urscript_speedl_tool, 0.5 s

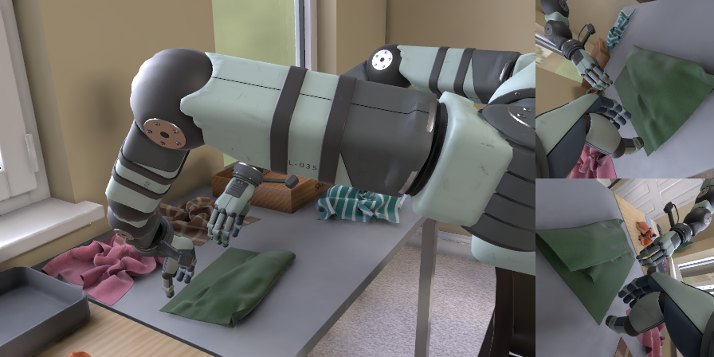R -97 444 928, -24 97 8, -44 -4 -90, 33, tips 12 16 104, 18 62 105, 3 62 105, -11 63 102. L -172 442 749, -11 99 8, -37 3 -93, 33, tips 12 -16 104, 18 -62 105, 3 -62 105, -11 -62 102. Base. Camera 1223, -1 33 94, 100 4 0

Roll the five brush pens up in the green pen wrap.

speedl(in_tool([0.005, 0.005, 0.026, 0.00, -0.01, -0.04]), a=5) # right
rq_move(151) # right
set_thumb([0.000, 0.000, 0.000]) # right
set_index([0.000, 0.000, 0.000]) # right
set_middle([0.000, 0.000, 0.000]) # right
set_ring([0.000, 0.000, 0.000]) # right
speedl(in_tool([-0.003, -0.004, 0.034, 0.02, -0.02, 0.11]), a=5) # left
rq_move(151) # left
set_thumb([0.000, 0.000, 0.000]) # left
set_index([0.000, 0.000, 0.000]) # left
set_middle([0.000, 0.000, 0.000]) # left
set_ring([0.000, 0.000, 0.000]) # left
set_base([0.000, 0.000, 0.000])
